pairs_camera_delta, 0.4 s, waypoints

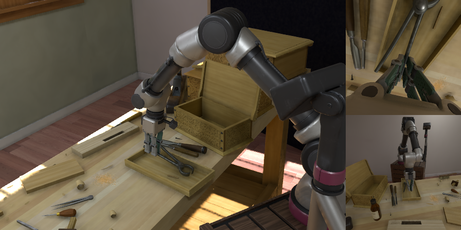R -75 127 1479, -8 86 50, -54 39 -75, 9. Camera 831, -4 -90 -44

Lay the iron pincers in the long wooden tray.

position x=-1 y=+36 z=+15 rotation rx=-2.7 ry=+1.5 rz=-4.5 grip=-9
